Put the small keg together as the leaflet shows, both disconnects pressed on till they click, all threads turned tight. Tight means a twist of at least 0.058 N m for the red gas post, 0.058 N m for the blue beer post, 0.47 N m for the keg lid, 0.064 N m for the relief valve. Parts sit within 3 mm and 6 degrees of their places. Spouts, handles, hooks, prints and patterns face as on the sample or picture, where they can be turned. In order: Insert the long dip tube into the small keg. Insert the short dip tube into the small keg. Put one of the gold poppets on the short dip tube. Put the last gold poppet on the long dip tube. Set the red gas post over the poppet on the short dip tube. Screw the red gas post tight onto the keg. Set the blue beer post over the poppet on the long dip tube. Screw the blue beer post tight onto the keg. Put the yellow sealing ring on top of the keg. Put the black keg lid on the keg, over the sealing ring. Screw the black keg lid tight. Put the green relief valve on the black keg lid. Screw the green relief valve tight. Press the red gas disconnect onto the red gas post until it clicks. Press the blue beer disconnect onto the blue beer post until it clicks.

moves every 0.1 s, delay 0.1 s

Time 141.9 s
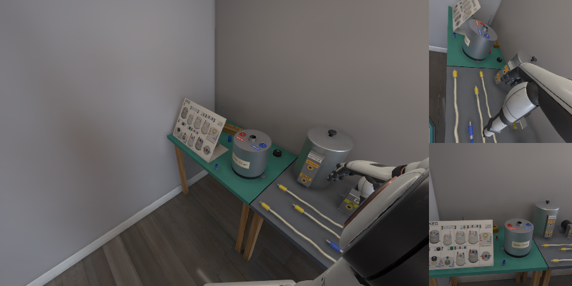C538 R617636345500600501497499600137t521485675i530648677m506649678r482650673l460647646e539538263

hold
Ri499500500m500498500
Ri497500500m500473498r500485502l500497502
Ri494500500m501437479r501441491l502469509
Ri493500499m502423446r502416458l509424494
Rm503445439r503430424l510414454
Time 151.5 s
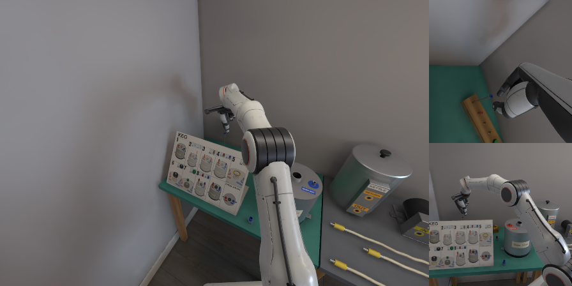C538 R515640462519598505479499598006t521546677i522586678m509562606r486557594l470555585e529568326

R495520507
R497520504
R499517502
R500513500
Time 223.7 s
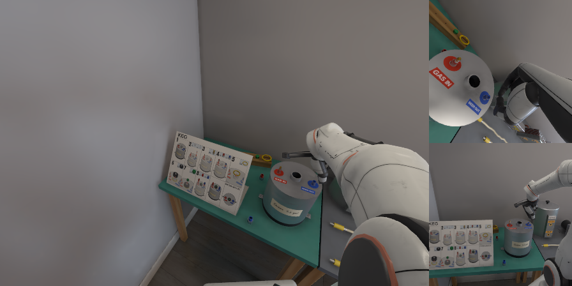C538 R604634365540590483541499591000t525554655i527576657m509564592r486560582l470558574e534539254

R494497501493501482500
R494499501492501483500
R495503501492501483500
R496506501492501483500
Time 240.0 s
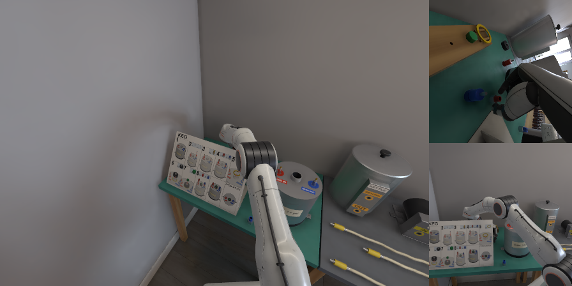C538 R548691410496592462599500489016t521542676i521595678m508562605r486557594l470556585e528588340

Rt500503500i500496500
Rt500503500i500496500
Rt500503500i501496500
Rt500503500i501496500m499500500
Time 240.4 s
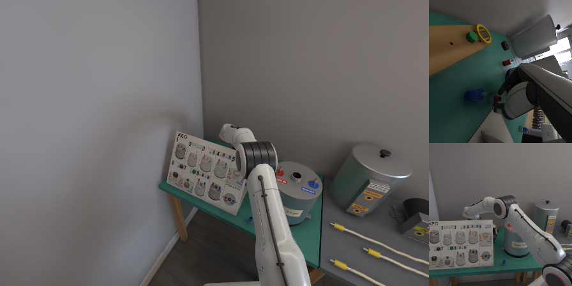C538 R548691410496592462599500489010t521545676i522591678m508562605r486557594l470556585e528588340

Rt500503500i501496500
Rt500503500i501496500
Rt500503500i501496500
Rt500504500i500496500
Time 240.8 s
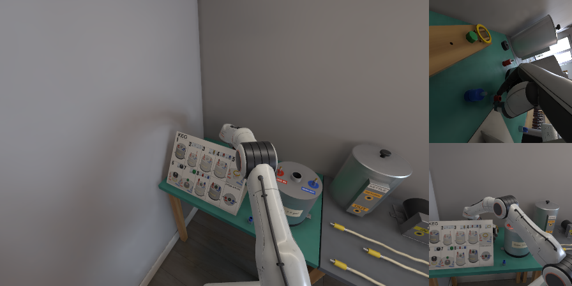C538 R548691410496592462599500489004t521549676i524586678m508561605r486557594l470556585e528588340

Rt500501499i499499499
Rt501506498i500495498m500500498r500501497l500500498
Rt501510497i501490497m501500495r500500496l501500496
Rt501511497i501490497r500500496l501501496
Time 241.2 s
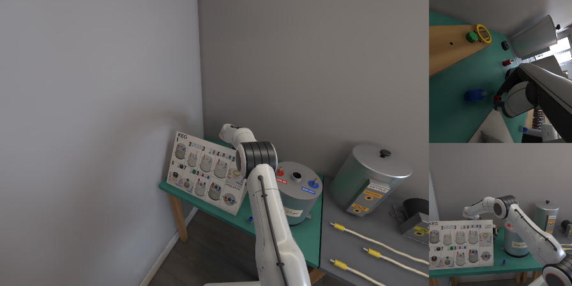C538 R548691410496592462599500489003t521550676i523584678m508562605r486557592l470556584e528588340

R501499499t501511497m501500495r500500496l501501496
Ri501490497m501500496r500500496l501501496
Rt502511497m500500496r500500496
Rm500500496r500501496l500501497
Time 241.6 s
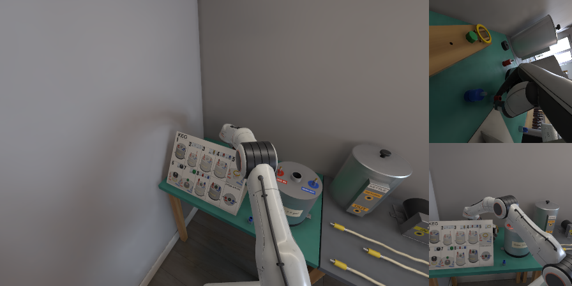C538 R548691410496592462599500489002t521550676i523584678m509562598r486557587l470557578e528588340

Rm500500496r499501496l500501497
R500491499i501490497m500500496r499501496l500501497
R500477499m500500496r499501497l500501497
R500463500m500501496r500501497
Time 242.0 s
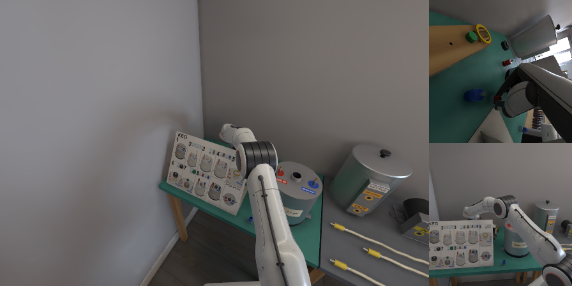C538 R548688410496592462599500489002t521551676i523584678m509562593r486558582l470558575e528586338

R501453500
R501448499m500502498r500502499l500501499
R500446499
R500446499499498500500
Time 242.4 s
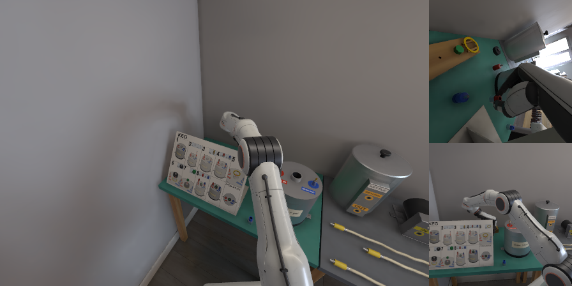C538 R548668410496593463599500489002t521551676i523584678m509564590r486559580l469559573e529578334

R500447499499495500500r499502499
R502448495499492500500
R506449489499488499500
R514454480500486499500
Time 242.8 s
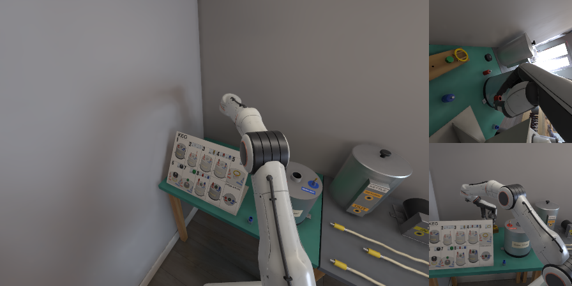C538 R549645409499593462600500499003t521551676i523584678m509564589r485561579l469560572e529567326

R521463471500485499500
R526471464500485499500
R528476461499485499500
R528478461500486499500
